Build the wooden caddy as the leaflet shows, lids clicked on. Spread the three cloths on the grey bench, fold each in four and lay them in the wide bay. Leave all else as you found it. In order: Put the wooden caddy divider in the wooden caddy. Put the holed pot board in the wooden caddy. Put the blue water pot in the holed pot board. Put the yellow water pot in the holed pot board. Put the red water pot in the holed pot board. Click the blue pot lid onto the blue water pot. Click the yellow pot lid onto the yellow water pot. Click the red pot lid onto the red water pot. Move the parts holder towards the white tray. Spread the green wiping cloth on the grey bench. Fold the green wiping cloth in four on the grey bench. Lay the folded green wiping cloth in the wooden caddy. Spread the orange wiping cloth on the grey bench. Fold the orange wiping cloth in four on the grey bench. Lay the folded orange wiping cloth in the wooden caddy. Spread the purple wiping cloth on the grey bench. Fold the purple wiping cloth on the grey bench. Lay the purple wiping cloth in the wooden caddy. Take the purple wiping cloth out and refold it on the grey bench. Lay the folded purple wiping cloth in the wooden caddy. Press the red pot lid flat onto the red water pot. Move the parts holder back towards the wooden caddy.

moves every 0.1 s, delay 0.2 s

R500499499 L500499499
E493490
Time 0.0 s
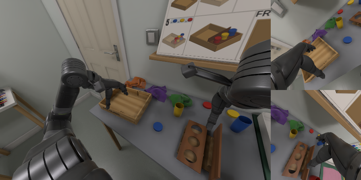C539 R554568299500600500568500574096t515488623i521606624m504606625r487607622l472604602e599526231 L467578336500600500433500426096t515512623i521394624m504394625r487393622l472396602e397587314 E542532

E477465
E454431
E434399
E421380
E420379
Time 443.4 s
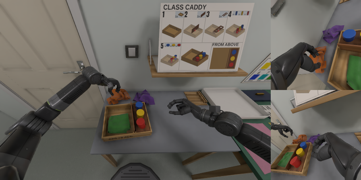C544 R546608326419557512509491599019t515530625i524563625m506563626r490541566l479539560e629583232 L463616367498600500444499417026t515474624i524433626m507432625r490460566l479461560e397589294 E500542

L509506509502483499500
L509506510502483499500
L509507510502484499500
L509507510502484499500
L510507510502484499500
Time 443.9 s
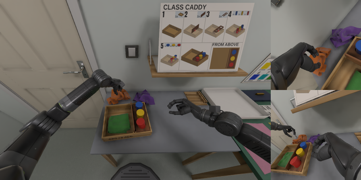C544 R546608326419557512509491599019t515530625i524563625m506563626r490541566l479539560e629583232 L468619372500600503470503404026t515474624i524433626m507432625r490460566l479461560e404593297 E500542

L510508511501484499500
L510510511500483500500
L511512513500483500500e526500510
L512513514500484500500
L512515515499484500500
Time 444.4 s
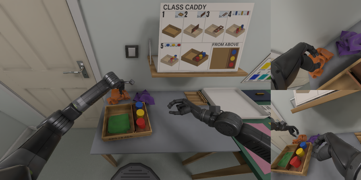C544 R546608326419557512509491599019t515530625i524563625m506563626r490541566l479539560e629583232 L473623377501600504496505400026t515474624i524433626m507432625r490460566l479461560e415596300 E500542

L512517514499484500500
L513518515499483500500
L513518515500484500500
L510514512500487500500
L507510508500491500500
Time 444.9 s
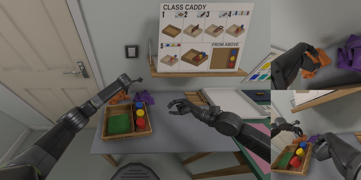C544 R546608326419557512509491599019t515530625i524563625m506563626r490541566l479539560e629583232 L480633385499600502529502404026t515474624i524433626m507432625r490460566l479461560e432596305 E500542

hold
hold
L498499499
hold
hold
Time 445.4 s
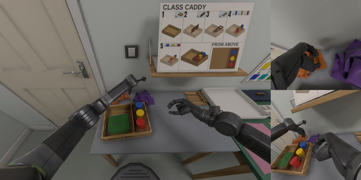C544 R546608325419557512509491599019t515530625i524563625m506563626r490541566l479539560e629583232 L484638389499600502542502409026t515474624i524433626m507432625r490460566l479461560e441594306 E500542

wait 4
L498499500
hold
hold
hold
L499501499500499500500
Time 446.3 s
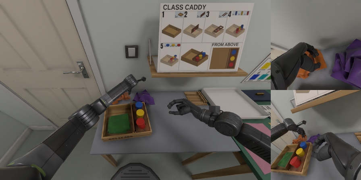C544 R546608325419557512509491599019t515530625i524563625m506563626r490541566l479539560e629583232 L483638389499600502541502409026t515474624i524433626m507432625r490460566l479461560e441594306 E500542

L499504499
L499508499500498500500
L499509499
L500510498500498499500
L500511499500498499500
L499511499500498500500
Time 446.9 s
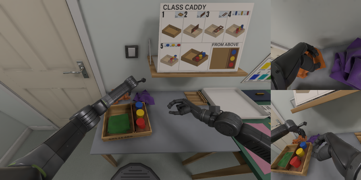C544 R546608325419557512509491599019t515530625i524563625m506563626r490541566l479539560e629583232 L483641389499600502544502410026t515474624i524433626m507432625r490460566l479461560e442595305 E500542

L499510499500498500500
L499507499
L499505499501499500500
L499502499
hold
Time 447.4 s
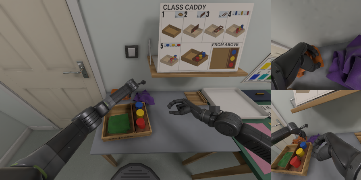C544 R546608325419557512509491599019t515530625i524563625m506563626r490541566l479539560e629583232 L483647389499600501546501411026t515474624i524433626m507432625r490460566l479461560e444597304 E500542

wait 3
L499500500
L499502500
L499504499
L499504499
L499504499
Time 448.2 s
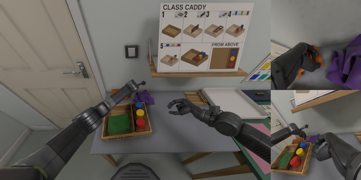C544 R546608326419557512509491599019t515530625i524563625m506563626r490541566l479539560e629583232 L483648389499600502547502412026t515474624i524433626m507432625r490460566l479461560e445597304 E500542

L500504499
L500505499
L499504499
hold
L498503500t502501500
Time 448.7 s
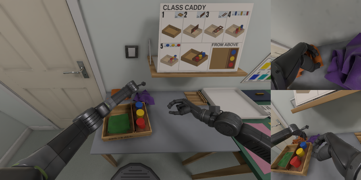C544 R546608326419557512509491599019t515530625i524563625m506563626r490541566l479539560e629583232 L484649389499600502547503412025t514473624i524433626m506432625r490460566l479461560e445598304 E500542

hold
hold
L499502499t502500501
hold
hold
hold
L499503499m499500500
Lt503501500
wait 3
L499503499499500499500m501500501
hold
L499503500498500499500
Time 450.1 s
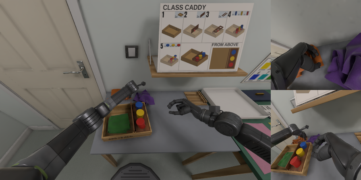C544 R546608326419557512509491599019t515530625i524563625m506563626r490541566l479539560e629583232 L483649389499600502547502412026t515473624i524433626m506433625r490460566l479461560e445598304 E500542

L499503500497500499500
hold
hold
L500502498t500500501
Lm500498501
